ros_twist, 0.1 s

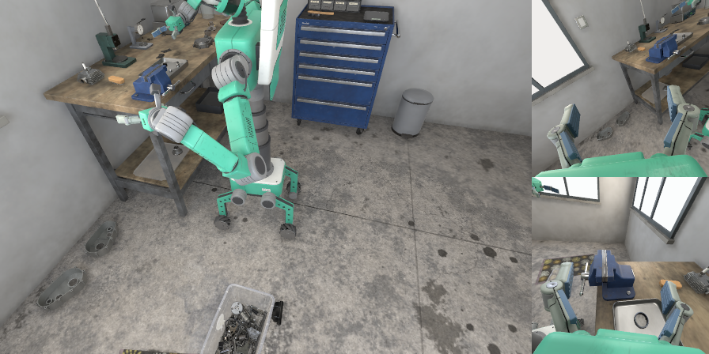R 472 -108 1126, 30 91 -28, 94 -33 -8, 116. L 226 585 1138, 80 -55 -23, -59 -80 -14, 116. Base. Camera -302 1284 1611, 14 -70 -70, -98 -17 -2

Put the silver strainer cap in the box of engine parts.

right_twist: {linear: {x: 0.021, y: -0.027, z: -0.078}, angular: {x: -0.33, y: 0.30, z: -0.60}}
right_gripper: {position: 0.099}
left_twist: {linear: {x: 0.000, y: 0.000, z: 0.000}, angular: {x: 0.00, y: 0.00, z: 0.00}}
left_gripper: {position: 0.116}
cmd_vel: {linear: {x: 0.000, y: 0.000}, angular: {z: 0.00}}
